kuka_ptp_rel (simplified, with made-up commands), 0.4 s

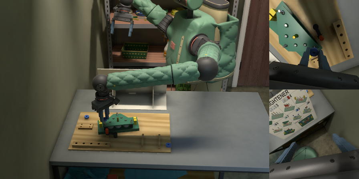R joints 139 41 -102 127 -67 67 -135, 549 -21 329, 34 27 -90, 64 -77 0, 110. L joints 118 51 -122 85 108 -82 136, 863 448 98, 0 0 -100, 95 31 0, 24. Torso joints 444. Base. Camera 1323 1780 1140, -36 -77 -53, -90 44 -2

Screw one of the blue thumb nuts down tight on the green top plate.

L: PTP_REL {A1 -0.56, A2 0.09, A3 0.00, A4 0.09, A5 -0.31, A6 0.51, A7 0.04}
L: GRIP(21.2)
